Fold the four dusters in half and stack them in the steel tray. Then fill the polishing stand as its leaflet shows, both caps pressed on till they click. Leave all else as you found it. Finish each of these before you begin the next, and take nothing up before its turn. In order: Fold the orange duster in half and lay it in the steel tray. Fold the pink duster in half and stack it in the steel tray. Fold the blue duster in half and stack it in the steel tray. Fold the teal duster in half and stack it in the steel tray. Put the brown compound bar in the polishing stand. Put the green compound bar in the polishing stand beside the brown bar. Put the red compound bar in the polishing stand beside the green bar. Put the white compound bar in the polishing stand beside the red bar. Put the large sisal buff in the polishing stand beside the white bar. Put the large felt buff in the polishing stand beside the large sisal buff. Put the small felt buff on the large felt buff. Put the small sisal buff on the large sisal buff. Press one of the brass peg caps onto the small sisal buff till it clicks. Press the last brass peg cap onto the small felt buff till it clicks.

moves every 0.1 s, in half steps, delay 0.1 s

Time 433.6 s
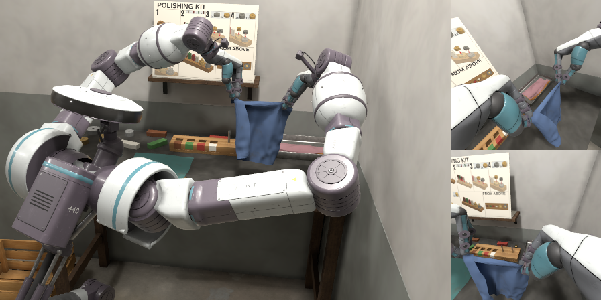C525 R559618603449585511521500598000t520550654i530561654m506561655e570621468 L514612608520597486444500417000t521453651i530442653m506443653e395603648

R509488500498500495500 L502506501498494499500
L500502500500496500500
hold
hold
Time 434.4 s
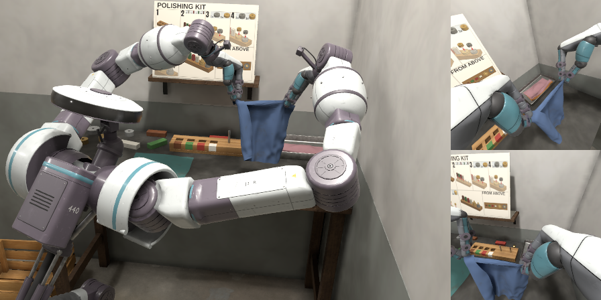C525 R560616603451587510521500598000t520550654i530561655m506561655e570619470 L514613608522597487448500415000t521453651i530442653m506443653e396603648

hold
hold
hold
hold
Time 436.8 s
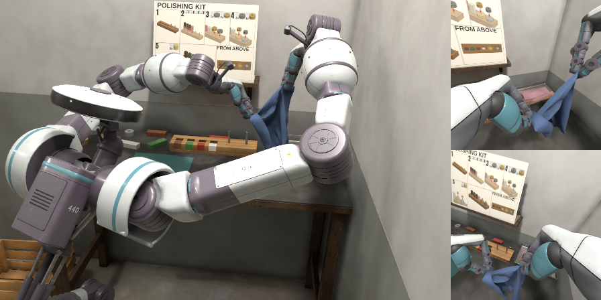C525 R558601607471595504511500599000t520550654i530561655m506561655e567607481 L526630611557581485476500403000t521453651i530442653m506442653e397619654

R498490499500500496500 L521520498498492486500
R496490500498500495500 L521518498498492486500
R496490500498500495500 L522518496498492486500
R496490500499500493500 L524518497497492487500
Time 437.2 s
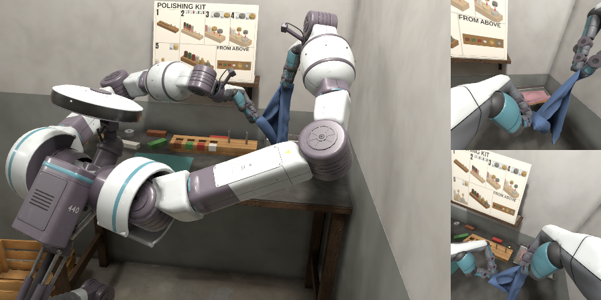C525 R557599607474597503511500599000t520550654i530561654m506561655e566605482 L531634610566574488481501402000t521453651i530442653m506442653e400623654

R496490500 L524518497497494487500e516518499
R496492500500500496500 L524516497497494487500t502485495e513516500
R497494501500500496500 L521512498498494490500e517514498
R497494501 L517508498499496493500e515510497
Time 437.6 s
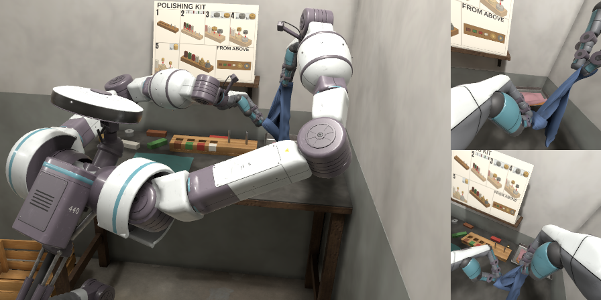C525 R556598607478598503511500599000t520550654i530561654m506561655e565604482 L537636609573567490486500401000t521453651i530442653m506442653e404627654

R497496501499500497500 L510508498500496496500e510508498
Le504506500
R500496500 L503504499500500500500
hold
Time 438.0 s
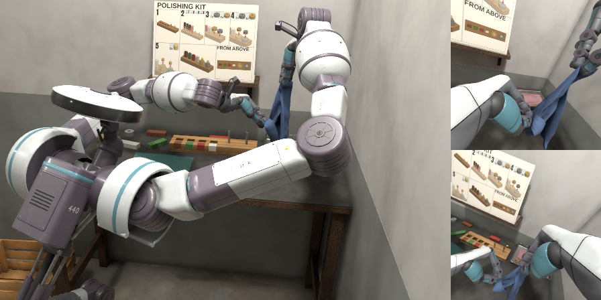C525 R556598607480598502511500599000t520550654i530561654m506561655e565602482 L539637609576565491489500401000t521453651i530442653m506442653e406629654

hold
L500500500500500500500
hold
hold
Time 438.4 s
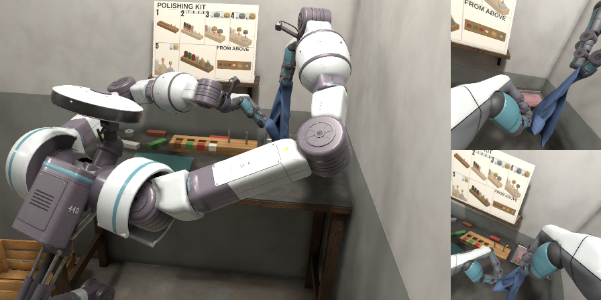C525 R556598607480598503511500599000t520550654i530561654m506561655e565602482 L539637609576564491489499401000t521453651i530442653m506442653e406629654

hold
R500498500
Lt502489496i499507497m500500499
Lt501502499i500488502m500487501
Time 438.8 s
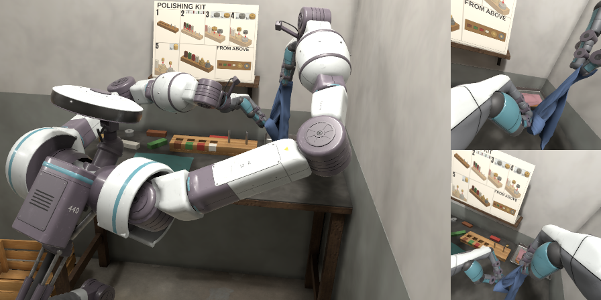C525 R556598607480598503511500599000t520550654i530561654m506561655e565602482 L539637609576564491489499401000t521453651i530442653m506442653e406629654

Lt500515502i501475502m500473503
Lt501520503i501472501m499472502
Lt500517502i500479499m500481500
Li499491499
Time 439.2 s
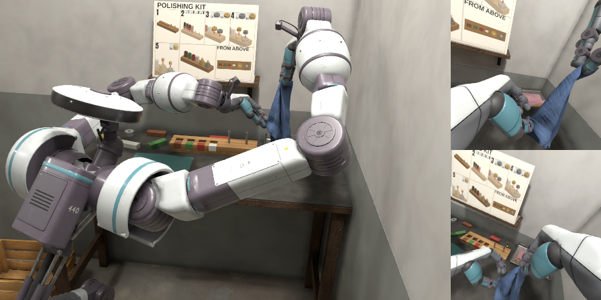C525 R556597607480598503511500599000t520550654i530561654m506561655e565602482 L539637609576564491489499401030t521467653i531417655m505416655e406629654

Lt500503500i499497500
hold
hold
hold
